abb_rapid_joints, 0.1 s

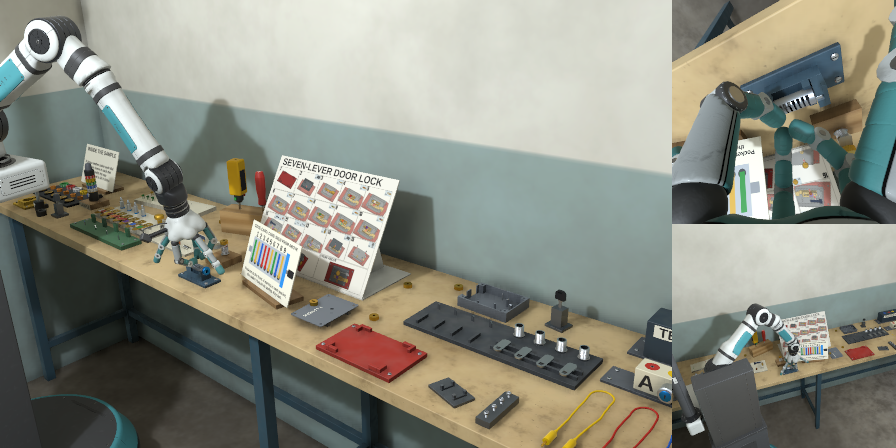R joints 74 47 101 29 29 -102, 267 -525 60, 26 -4 -97, 97 4 25, 8, tips 0 -11 132, 110 -36 131, 8 10 132, -8 9 132, -112 -36 130. Torso joints 748. Base. Camera -876 -1740 750, 77 53 -35, 55 -83 -5
MoveAbsJ [74.4,47.3,100.7,29.3,28.6,-101.8], vmax, fine, tool0;
g_MoveTo 8.0;
Set_thumb [0.0,-11.4,132.1];
Set_index [110.1,-35.9,131.0];
Set_middle [7.6,9.8,132.3];
Set_ring [-7.6,9.5,132.4];
Set_little [-111.5,-36.0,130.4];
Set_torso [748.4];
Set_base [0.0,0.0,0.0];

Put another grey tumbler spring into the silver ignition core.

MoveAbsJ [74.7,47.0,99.2,27.8,30.3,-100.2], vmax, fine, tool0;
g_MoveTo 7.7;
Set_thumb [0.0,-11.5,132.0];
Set_index [112.0,-36.4,129.2];
Set_middle [7.7,9.5,132.2];
Set_ring [-7.7,9.2,132.3];
Set_little [-112.9,-36.7,129.0];
